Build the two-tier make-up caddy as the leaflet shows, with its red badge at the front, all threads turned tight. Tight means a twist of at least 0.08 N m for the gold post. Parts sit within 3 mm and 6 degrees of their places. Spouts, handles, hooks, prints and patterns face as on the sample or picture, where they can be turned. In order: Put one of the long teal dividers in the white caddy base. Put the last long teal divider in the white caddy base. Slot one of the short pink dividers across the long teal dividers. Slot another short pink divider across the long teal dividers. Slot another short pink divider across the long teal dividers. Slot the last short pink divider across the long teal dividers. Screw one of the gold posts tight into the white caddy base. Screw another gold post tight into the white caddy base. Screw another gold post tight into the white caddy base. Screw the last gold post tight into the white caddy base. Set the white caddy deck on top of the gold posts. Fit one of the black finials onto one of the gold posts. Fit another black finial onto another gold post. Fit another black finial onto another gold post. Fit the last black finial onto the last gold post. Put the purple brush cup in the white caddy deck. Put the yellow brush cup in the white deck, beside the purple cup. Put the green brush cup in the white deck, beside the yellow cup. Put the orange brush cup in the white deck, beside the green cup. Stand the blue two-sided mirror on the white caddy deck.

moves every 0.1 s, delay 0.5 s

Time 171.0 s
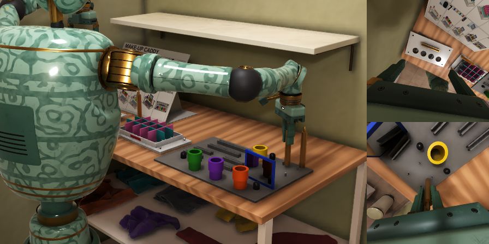C519 R577643625500600500471500596017e534581568 L397590766500600500588500452110e343549720

R461494505498481501500
R460497511499481501500
R460499516499481501500
R460500519500482501500
R460501523500482501500
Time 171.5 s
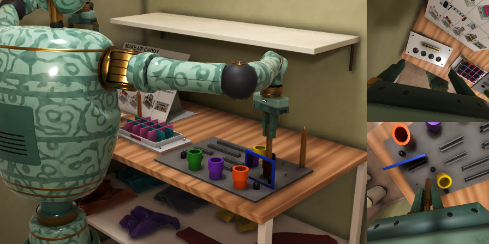C519 R559635618500600497444503583017e529575555 L397590766500600500588500452110e343549720

R461501525500481501500
R461500526501481501500e510507526
R461500526501482501500
R461499526501482501500
R460500526501482501500
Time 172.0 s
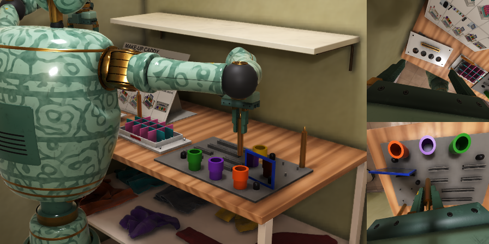C519 R538635626501600495419504558017e529575556 L397590766500600500588500452110e343549720

R460499526502482501500
R460500525502482501500
R460501524502481501500
R460502524501481501500
R459504523501482501500e496507545
